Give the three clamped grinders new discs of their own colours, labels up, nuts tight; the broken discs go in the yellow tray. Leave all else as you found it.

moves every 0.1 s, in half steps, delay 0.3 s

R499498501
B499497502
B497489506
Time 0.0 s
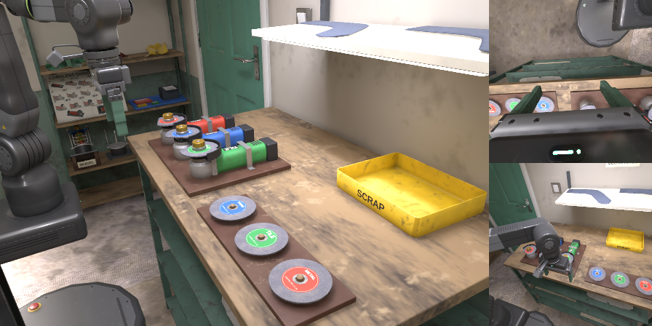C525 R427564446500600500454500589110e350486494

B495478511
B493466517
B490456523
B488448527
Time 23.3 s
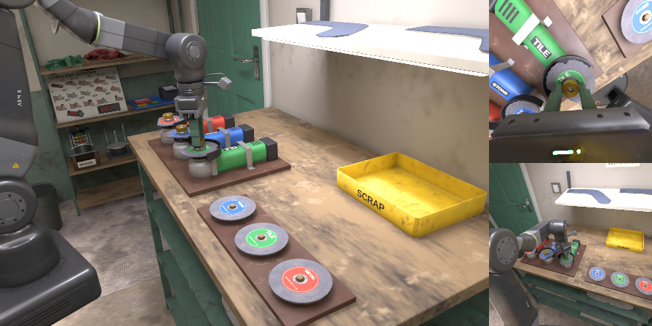C525 R464590482500600500505500400031e390489446

hold
hold
R496498499500500500510
hold
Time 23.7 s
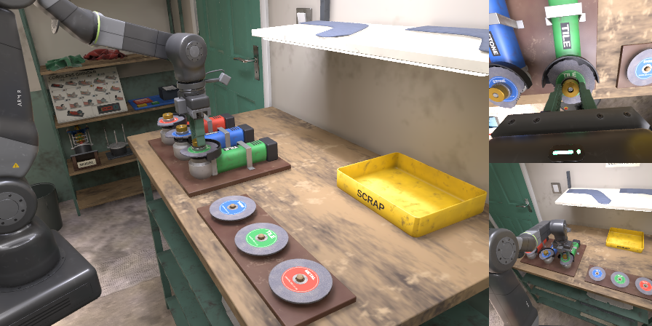C525 R464590482500600500543500410031e390489446

hold
hold
R500500500500526500500
R500500500500568500500
R499498499500600500500
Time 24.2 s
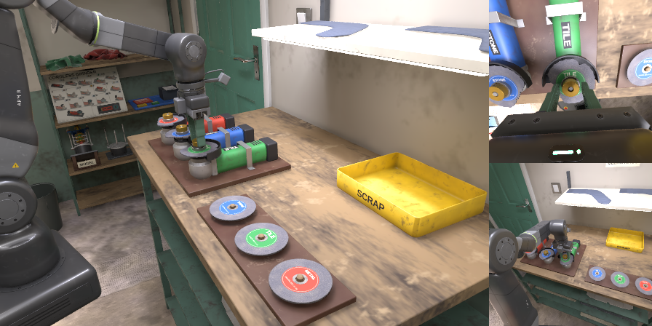C525 R464590482500600500544500410041e390489446

R499498499500610500500
R499498499500612500500
R499500499500612500500
R499500499500612500500
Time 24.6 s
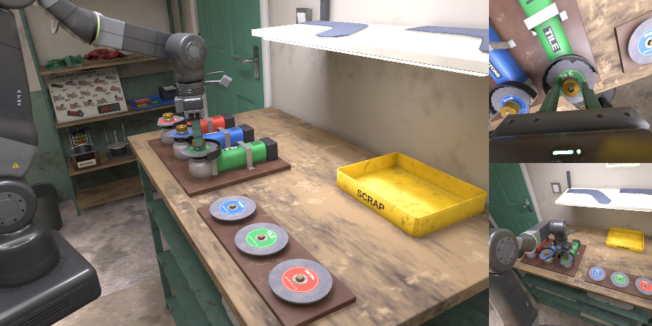C525 R464590482500600500492500400041e390489446

R499498499500612500500
R499498501500610500500
R499498501500610500500
R499500499500612500500
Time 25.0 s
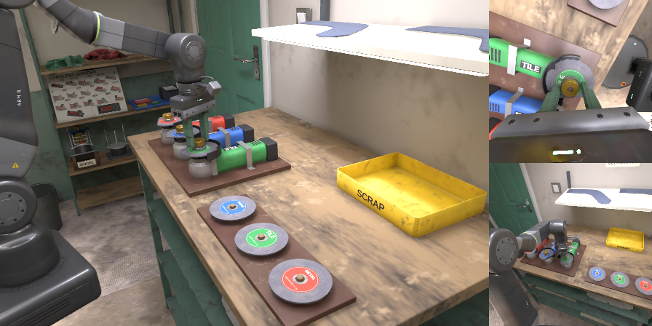C525 R464590482500600500422500438041e390489446

R499500499500612500500
R499498499500612500500
R499498499500612500500
R499498499500612500500
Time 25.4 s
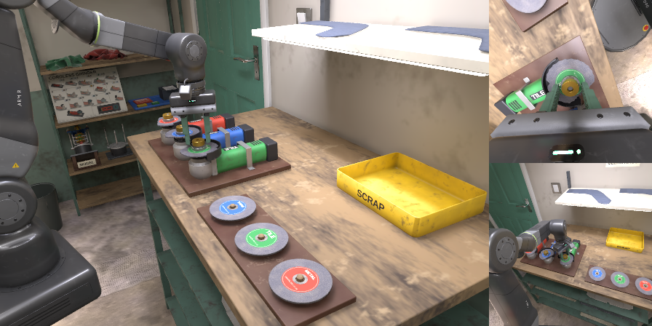C525 R464590482500600500401500514041e390489446

R499500499500610500500
R497500500500610500500
R497500500500612500500
R500498500500612500500
